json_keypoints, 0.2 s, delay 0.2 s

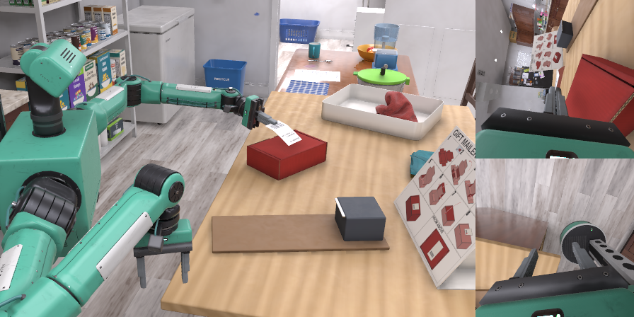R 327 -405 164, 0 0 -100, -100 -8 0, 72. L 705 423 159, 64 -75 -17, -12 13 -98, 0. Base. Camera 355 -1291 838, 12 90 -42, 99 -13 1
{"right": {"points": [327.9, -405.0, 283.9, 373.0, -401.3, 163.6, 281.8, -408.9, 164.1]}, "left": {"points": [628.5, 513.0, 180.1, 703.8, 424.2, 149.4, 706.2, 421.7, 169.2]}, "base": [0.0, 0.0, 0.000]}

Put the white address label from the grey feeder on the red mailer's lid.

{"right": {"points": [328.0, -404.8, 283.9, 372.9, -401.1, 163.6, 281.7, -408.8, 164.1]}, "left": {"points": [632.1, 585.4, 178.8, 697.0, 488.8, 148.2, 699.1, 486.0, 167.9]}, "base": [0.0, -0.1, 0.000]}
